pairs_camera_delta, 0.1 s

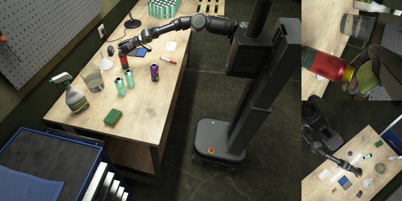R -195 -318 1163, -59 -2 81, -66 59 -46, 24, tips 11 20 113, 19 70 113, 7 51 61, -13 48 55, -26 46 51. Camera 1661, -8 -65 -75

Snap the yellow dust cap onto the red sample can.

position x=+5 y=-6 z=-13 rotation rx=+0.1 ry=-0.1 rz=+0.1 grip=+15 thumb thumb_x=+4 thumb_y=-10 thumb_z=+0 index index_x=-2 index_y=+19 index_z=-1 middle middle_x=+0 middle_y=-1 middle_z=+6 ring ring_x=+0 ring_y=-1 ring_z=+2 little little_x=+0 little_y=-1 little_z=+2
